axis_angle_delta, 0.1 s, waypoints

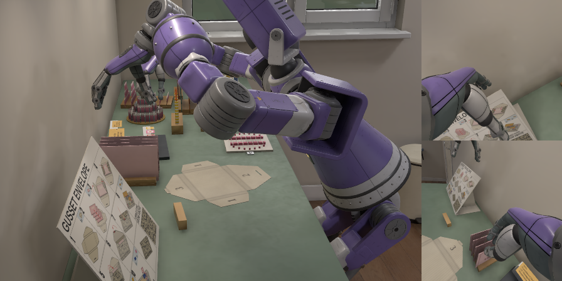R 445 -256 246, -18 28 -94, 77 63 4, 13, tips 15 33 124, 21 61 125, 4 61 125, -12 61 122. L 529 118 354, 0 0 -100, -100 0 0, 96, tips 15 12 123, 21 -106 124, 4 -106 125, -12 -107 122. Base. Camera 478 1321 730, -12 -92 -37, -99 13 -1

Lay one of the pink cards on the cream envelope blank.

right position: 2.9 4.4 -2.3; rotation: 0.08 -0.23 0.97 15.2; gripper: 1.3; thumb: 0.1 0.0 0.0; index: 0.0 -0.1 0.0; middle: 0.0 0.0 0.0
left position: 0.0 0.0 -0.1
base: 0.0 0.0 0.0
